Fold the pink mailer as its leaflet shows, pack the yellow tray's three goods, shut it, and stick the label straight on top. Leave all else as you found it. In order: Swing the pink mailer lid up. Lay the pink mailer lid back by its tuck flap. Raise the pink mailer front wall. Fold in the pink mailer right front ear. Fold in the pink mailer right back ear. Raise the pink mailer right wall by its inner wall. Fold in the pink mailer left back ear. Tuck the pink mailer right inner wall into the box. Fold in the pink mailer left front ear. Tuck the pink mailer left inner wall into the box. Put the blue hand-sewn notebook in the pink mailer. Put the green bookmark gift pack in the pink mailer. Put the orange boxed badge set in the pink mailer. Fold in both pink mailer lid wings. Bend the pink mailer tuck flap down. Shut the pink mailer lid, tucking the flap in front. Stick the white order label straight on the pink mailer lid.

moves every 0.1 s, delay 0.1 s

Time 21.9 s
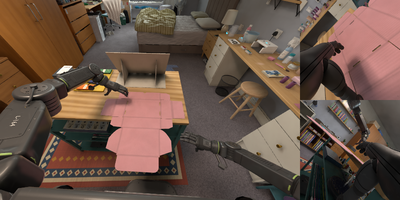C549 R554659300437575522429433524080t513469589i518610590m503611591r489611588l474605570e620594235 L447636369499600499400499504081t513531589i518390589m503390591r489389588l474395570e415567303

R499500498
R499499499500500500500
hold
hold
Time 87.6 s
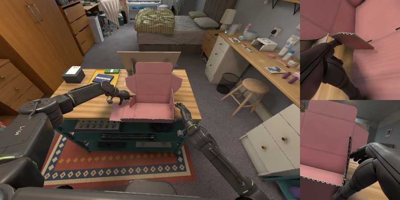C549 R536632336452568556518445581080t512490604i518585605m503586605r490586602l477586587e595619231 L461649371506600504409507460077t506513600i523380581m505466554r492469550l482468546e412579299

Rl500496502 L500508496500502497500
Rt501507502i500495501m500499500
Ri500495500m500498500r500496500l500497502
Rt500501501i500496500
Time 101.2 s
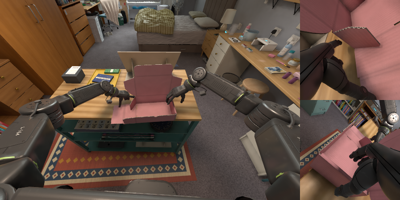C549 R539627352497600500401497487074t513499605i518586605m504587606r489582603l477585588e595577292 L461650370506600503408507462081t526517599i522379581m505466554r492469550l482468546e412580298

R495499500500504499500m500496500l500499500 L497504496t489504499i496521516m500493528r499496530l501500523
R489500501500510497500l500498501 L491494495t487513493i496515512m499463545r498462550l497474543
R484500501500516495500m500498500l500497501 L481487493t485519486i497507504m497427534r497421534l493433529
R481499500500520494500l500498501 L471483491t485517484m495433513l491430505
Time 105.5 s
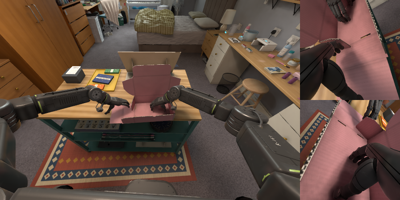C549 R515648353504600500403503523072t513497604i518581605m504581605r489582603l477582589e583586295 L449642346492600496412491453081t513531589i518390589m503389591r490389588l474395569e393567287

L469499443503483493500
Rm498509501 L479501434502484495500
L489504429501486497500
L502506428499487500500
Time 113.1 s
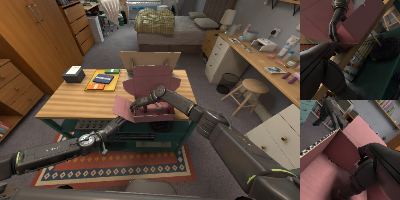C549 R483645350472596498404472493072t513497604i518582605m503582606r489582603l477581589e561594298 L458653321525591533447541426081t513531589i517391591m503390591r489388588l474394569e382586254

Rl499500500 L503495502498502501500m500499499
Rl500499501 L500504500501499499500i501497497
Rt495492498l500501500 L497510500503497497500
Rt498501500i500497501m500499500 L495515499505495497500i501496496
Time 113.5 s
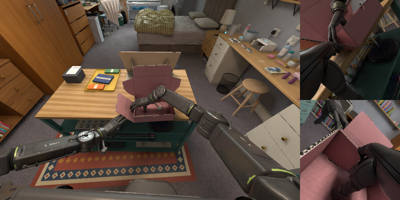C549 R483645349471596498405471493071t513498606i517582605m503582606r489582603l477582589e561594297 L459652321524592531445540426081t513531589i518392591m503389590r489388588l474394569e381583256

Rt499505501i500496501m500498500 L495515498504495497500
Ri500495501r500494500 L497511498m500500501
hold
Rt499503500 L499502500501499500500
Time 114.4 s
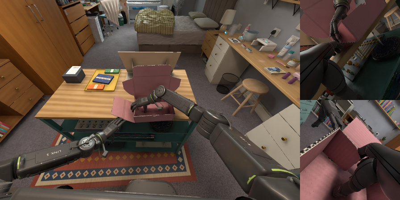C549 R484645350472596498404472493066t514500606i517576606m503580606r490576602l477583588e561594297 L457656321526589537451545426081t513531589i518389589m503389591r489388588l474394569e382588251

Rt498503500i500499500r500499500
Rt498502500r500498500 Li500501501
Rt498501500i500501500 Lm500500499
Rt498500500
hold
Rt498499500 Lm501500499
Lm501499499
R500510498 L501500501t500499502i500503502m500501501r500503502l501502502
R499503498 L501498502t500493507i500509507m500506506r500508506l502506507
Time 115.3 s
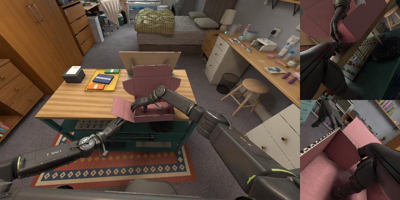C549 R484645350472596498404472493066t514499605i517577606m503579606r490574602l477583588e561594297 L457656321526589537451545426081t513531589i518389590m504390591r489388588l474394569e382588251

R498493498i500501500 L501496503t500489509i500513509m500511509r500513509l502509510
R498476498t499499500 L501495503t500489508i500512509m500511509r500512509l502508508
R500458499i500505500m500502500r500508500e517485506 L501494502i500512508m500512508r500512508l501510509
R512456499500504498500t500498499i500505499m500503499 L501494501t500496502i500511506m500512506r500512506l500510508
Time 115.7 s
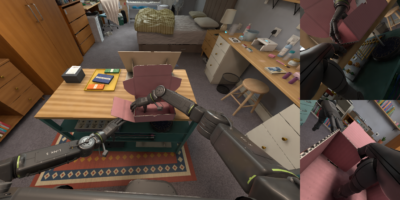C549 R483644348471596498405471493067t513498605i517577606m503579606r490574602l477583589e562593296 L457655320526589537451545425081t513522597i518401598m503400599r489400596l476403578e382587250

R528469500499508491500 L501494501t500496502i500514505m500513504r500513504l500510507
R540486502498512486500m500501500 L501495502500501500500t500495503i500513503m500512502r500512502l500509506
R546496504498513484500 L501496502t500492504m500506501r500506500l501509505
R548503505498514483500 L501497503t500492503i500505500m500505500r500505500l500503502
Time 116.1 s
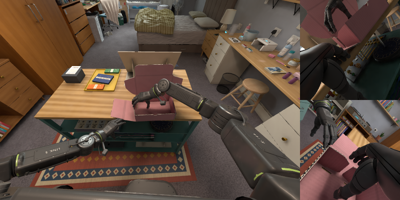C549 R490633349478597499403478500073t513497604i517582605m503582605r490582603l477582589e572587298 L457654321526589537451545426081t513516601i518416605m503415605r489415602l476414587e382586251

R548510505498514483500 L501497503t500489503m500505500r500504500l500502501
R545518504499514483500e520487498 L501497504i499500500m500500499l500502501
R541525504499513484500e514491498 L501497504t500483503i500509500m500506499l500502501
R531530503499509488500 L502498504t501468501i499518500m500510499
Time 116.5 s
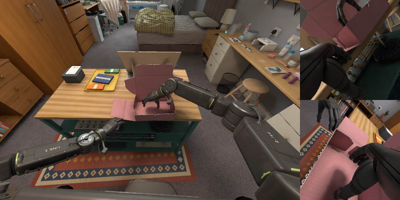C549 R505636351496600499401496515073t513496604i517582605m503582605r490582602l477582589e581582297 L457653322526589536450545426071t513505605i518421605m503420605r489421602l477419590e381586252

R519534501 L502498504t502456496i500524498m500514499
R509532500500502497500 L501499503500500501500t500508498i500492500m500497501
R503528499 L500500502t499522498
R501519499 L500500501
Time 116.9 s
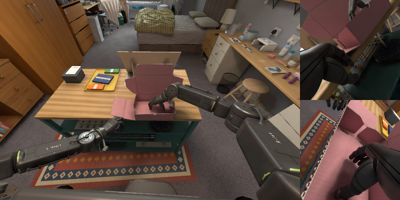C549 R513646352506600498403507523073t513496604i517582605m503582605r490582602l477582589e582583296 L457652324526590536450545426024t514472605i517439605m503431605r489422602l476420590e382586253

hold
Rm500502501
hold
Rm500502502
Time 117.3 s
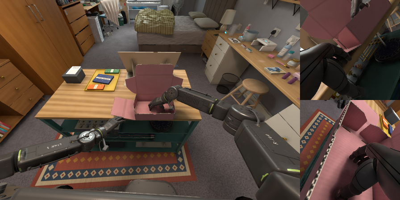C549 R513648353505600500403504524073t513496604i517583605m503581604r490582602l477582589e581585297 L457652325525590536450544426064t512499604i517422606m503422606r489422602l476420590e382586254

Rm500502502
Ri501499501 L498501500500501499500
Rm500503503 L491504497503501497500
L481507496505501496500e498507476
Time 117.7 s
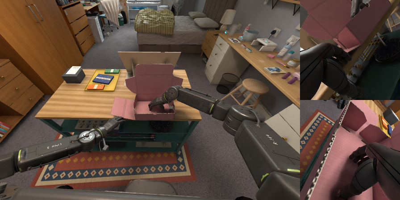C549 R513648353504600500403504524073t513496604i517583605m503581604r490582602l477582589e582586296 L457652325526590537450545426065t512499604i517422606m504422606r489422602l476420590e382586254

L473508498506498496500e498508471
Ri500499500 L470507504505496497500e500508475
Rm500504503 L476505512504495498500
L485501518503496498500
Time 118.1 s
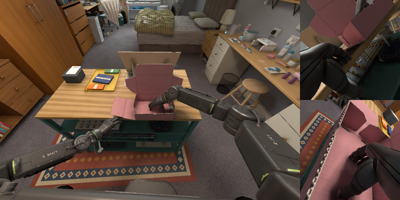C549 R513648353504600500403503524072t513496604i518582606m504581604r490582602l477582589e582586296 L450654325529586542453551428065t512499604i517422606m504422606r489422602l476420590e381589246

L497496521
Rm500505503 L506491519500500501500
L515489514497503502500
Rm499506502 L521488509495506504500
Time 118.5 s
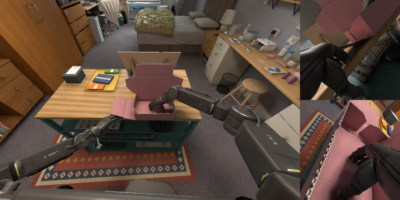C549 R513648353504600500403503524072t513496604i518581606m504580605r490582602l477582589e582586296 L447653331529585545456553428065t512499604i517422606m504422606r489422602l476420590e383591246

Ri500501500 L526488505493509505500
Rm499507502 L528487503492510506500
L529484502490509508500
Rm499507502 L524483500489507508500
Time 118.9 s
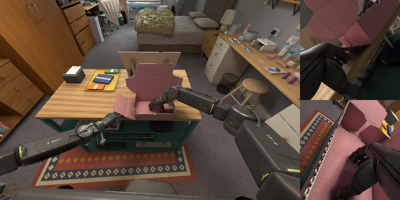C549 R513648353504600500403503524072t513496604i518582606m503581605r490582602l477582589e582586296 L455650333528588537448547429065t512499604i517422606m503422606r489422602l476420590e382585257

Rm499508502 L514488500492504507500m500499499
hold
Li501499499
hold
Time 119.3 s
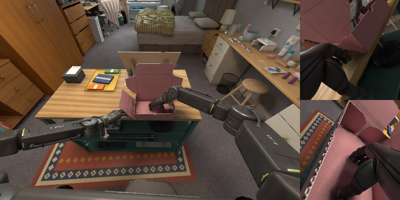C549 R513648353503600500403503524073t513496604i518582606m503581605r490582602l477582589e582586296 L461646333524593528440536428065t512500604i517423606m503421605r489422602l476420590e383576268

Rm499509501 Lm500501500
hold
L501499500
Rm499510501 L508492501497502502500i500498500m500500501
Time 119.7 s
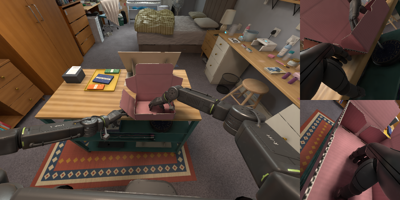C549 R513648353504600500403503524073t513496604i518582606m503581605r490582602l477582589e582586296 L461646333523593527440536428065t512500604i518423605m503422605r489422602l476420590e383576268

L516484503494504505500
L519481506493510506500
L517483510494516506500
L510487514496521504500i500498499
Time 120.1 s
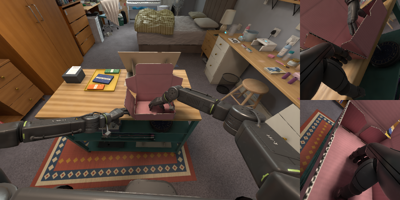C549 R513648353504600500403503524073t513496604i518582606m503581605r490582602l477582589e582586296 L464642333521595522436530429065t512500604i518422605m503422606r489422602l476420590e384571274

L503491518499524502500
Rm499510501 L499493521501525500500
L496495523502525499500
L496495524502524497500i500497500e525479529
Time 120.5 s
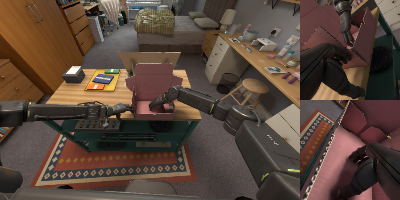C549 R513648353504600500403503524073t513496604i518582606m503582605r490582602l477582589e582586296 L467639337523596514420527447065t512500604i518423605m503422606r489422602l476420590e390559285

L497496524502524495500e522493524
Re493503502 L499496523502524493500e519507518
L500496521502523492500e517518515
Rm499511501 L502493519502522490500e516524513
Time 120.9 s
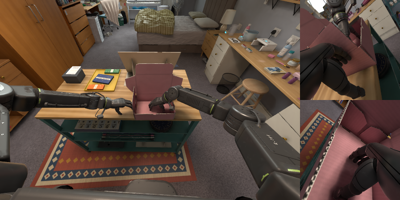C549 R513648353503600500403503524073t513496604i518583606m503582605r490582602l477582589e582586296 L466637345531595510410533471065t512500604i517422605m503422606r489422602l476420590e397554293

L503491517502521489500m500499499e517524512
L507486513502517489500
L513480509501512491500
L522480506m500497500
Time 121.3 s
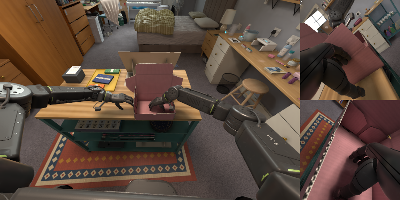C549 R513648353504600500403503524073t513496604i518582606m504581605r490582602l477582589e582586296 L467634350543590503410543494064t512500604i517422605m503424605r489422602l476420590e402561297

L529484503i501496500m500496500
Rm499512501 L534493502i501493500
L536502501
L529513501500500502500i500493499m500498500
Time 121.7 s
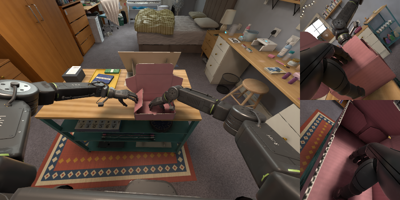C549 R513648353504600500403503524073t513496604i518582606m503581605r490582602l477582589e582586296 L475628352548588501412548499064t512500604i518424606m503422605r489422602l476420590e406561300

Rm499512501 L518521501500500504500
L509521500500499510500i499501500m500499501
L503517500500499517500i499504500
L501510500500500516500
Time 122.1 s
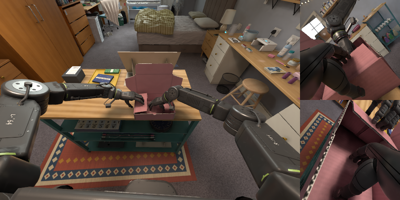C549 R513648353503600500403503524073t513496604i518582606m504582605r490582602l477582589e582586296 L482633352544590501410544499068t512500604i518418605m503420605r489422602l476420590e410563302

Rm499512500 L500506501i500502500m500501500
L500503501500500505500m500502500
Li500501500
hold
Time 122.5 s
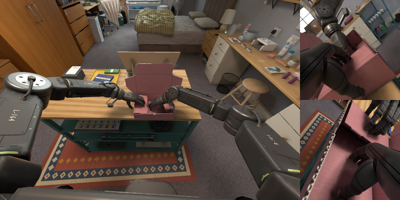C549 R513648353503600500403503524074t513496604i518582606m504583605r490582602l477582589e582586296 L482636352532595501405532499066t512500604i517421605m503420605r489422602l476420590e413558305

Lm500502500
Rm498511501
L499503500500500502500t500494500i500506500m500505500r500504500l500504501
L497506500500500508500m500505500e504494502
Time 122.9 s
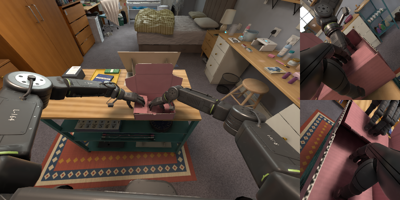C549 R513648353503600500403503524074t513496604i518582606m503583605r490582602l477582589e582586296 L482636352531595501405531499066t512500604i517422605m503421605r489422602l477421590e413558305

L495510500500500512500t500494500i500507500m500505500r500504500l500503501e506493503
L494512500500500511500t500494500i500500501m500499500r500505500l500506501e505499503
Rm498511501 L493513500500500508500t500495500r500505500l500507501e504501502
L494513502500501507500t500495500r500505500e505504502
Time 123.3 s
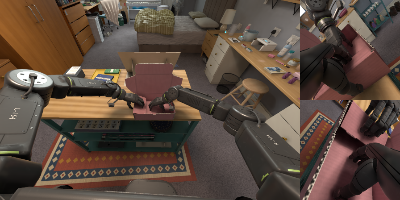C549 R513648353503600500403503524074t513496604i518582606m503583605r490582602l477582589e581586296 L480639351521598501402521499056t512492604i517424605m503423605r489427602l477427592e414557305

Rm498510501 L496511503500502508500t500495500i500499500r500499500l500504500e510501505
L498509504500503509500l500503500e513498506
L500508505500503511500t500496500r500499500l500503500e516495507
L500508506500503511500t500497500l500503500e518496508
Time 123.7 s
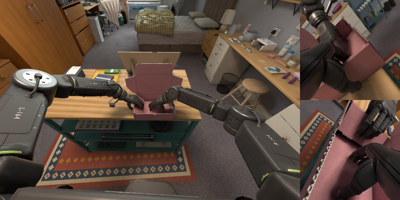C549 R513648353503600500403503524073t513496604i518582606m503582605r490582602l477582589e582586296 L479642352512599501401512501052t512487604i517422605m503422605r489426602l477433592e417558307

L500507506500503511500t500497500l500499500e517497507
Rm499510501 Lt500497500
Ll500498500
Lt500498500
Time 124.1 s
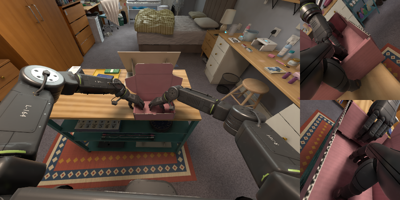C549 R513648353503600500403503524074t513496604i518582606m503583605r490582602l477582589e582586296 L479643354502600501400502504049t513483604i517422605m503422605r490426602l477433592e422556309

Lt500498500l500499500
Lt500498500
Rm499510500 Lt500498500l500499500
Lt500498500l500499500
Lt500498500
Lt500498500l500499500
Lt500499500i500502500m500501500l500495500
Rm499509501 Lt500496499i500504500m500503500
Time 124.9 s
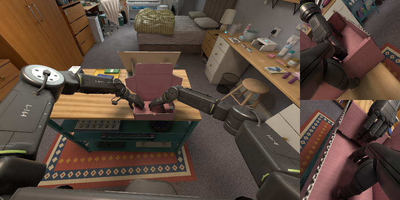C549 R513648353503600500403503524074t513496604i518583606m503583604r490582602l477582589e582586296 L479643354502600501400501504045t513479604i517422605m503422605r490426602l477430592e422556309

Lt500496499i500505500l500498500
Ri500499500 Lt500496499m500503500l500499500
Rm499509502 Lt500497499i500504500m500503500r500501500
Li500504501
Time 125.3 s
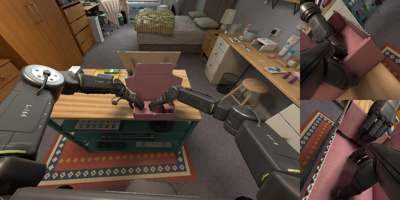C549 R513648353503600500403503524074t513496604i518582606m503583605r490582602l477582589e582586296 L479644353501600501400501504039t513475603i518424605m503424605r490426602l477426592e422556309

hold
Lt500499500i500504500r500501500
Li500504500m500502500
Rm499509501
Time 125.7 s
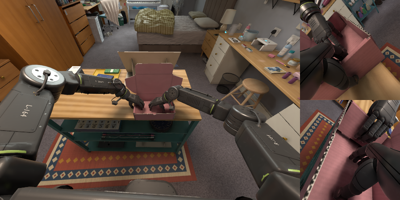C549 R513648353503600500403503524073t513496604i518582606m503582605r490582602l477582589e582586296 L479644353501600501400501504037t513474603i518425605m503425605r490427602l477425592e422556309

Lt500499500m500502500r500501500
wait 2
Li500504500
Lr500501500
Lm500502500
Lt500498500
hold
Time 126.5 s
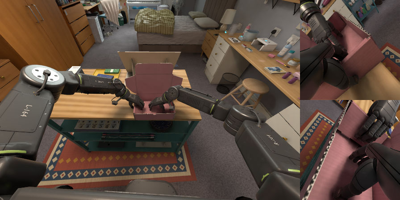C549 R513648353503600500403503524073t513496604i518582606m504582605r490582602l477582589e582586296 L479644353501600501400501504035t513474603i518425605m503426605r490428602l477425592e422556309

Lm500502500r500501500
Lt500497499i500504500
Lt500496499i500505500m500503500
Rm498508502 Lt500495499i500506500r500501500
Lt500494498m500504499r500502500
Rm498509501 Lt501493498i499507500
